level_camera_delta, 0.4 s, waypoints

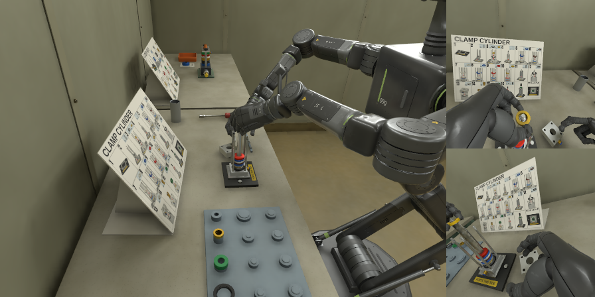R 87 530 971, 7 53 -84, -100 0 -8, 59, tips 15 10 125, 24 84 126, 6 84 125, -10 40 66, -21 39 59. L 68 415 818, -14 75 65, 98 0 20, 14, tips 15 -27 124, 15 -68 125, 7 -43 68, -9 -41 61, -21 -40 55. Base. Camera 614, 1 53 85, 100 -2 0

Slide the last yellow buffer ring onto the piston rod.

R500500500500500500500t500501500i500499500m500499500r500500499l501500499 L500564499501500501486t500498499i500502499m500500501r499500500l500500501 B500500500
